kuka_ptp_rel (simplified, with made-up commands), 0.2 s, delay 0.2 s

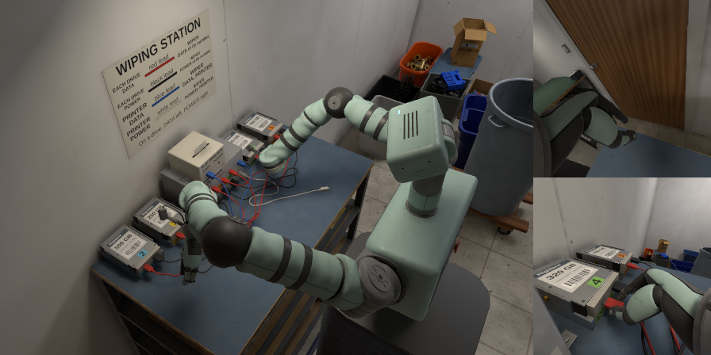R joints 104 31 -134 79 -135 77 -13, 626 -248 48, 62 -2 -78, -1 -100 2, 4, tips 13 27 104, 14 50 105, 5 38 53. L joints 123 58 -130 98 -111 117 -28, 458 346 192, 22 27 -94, 76 -65 -1, 8, tips 13 -25 105, 13 -54 105, 5 -36 63. Torso joints 287. Base. Camera -29 714 1132, 38 -59 -71, -84 -54 0

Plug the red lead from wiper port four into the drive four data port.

R: PTP_REL {A1 -1.36, A2 -1.70, A3 -2.82, A4 2.38, A5 -11.32, A6 3.76, A7 14.17}
R: GRIP(0.0)
L: PTP_REL {A1 -0.03, A2 -0.02, A3 0.00, A4 -0.06, A5 0.00, A6 -0.01, A7 -0.03}
L: GRIP(7.8)
